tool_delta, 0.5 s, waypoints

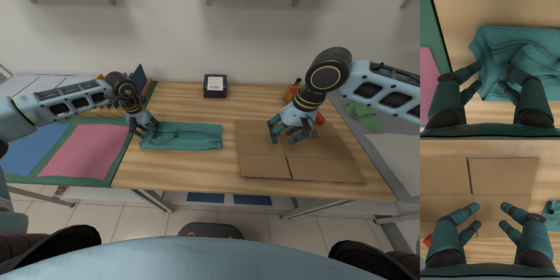R 237 370 277, 0 100 0, -100 0 5, 34, tips 19 -25 131, 19 25 131, -19 25 131, -19 -25 131. L -263 471 373, 0 100 0, 100 0 -4, 28, tips 19 22 131, 19 -22 131, -19 -22 131, -19 22 131. Base. Head 3 54. Camera 492, 0 82 58, 100 0 0

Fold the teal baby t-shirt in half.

R500499500500500500501t500500500i500500500m500500500r500500500 L500500504500500501501t500500500i500500500r500501500 B500500500 E501500
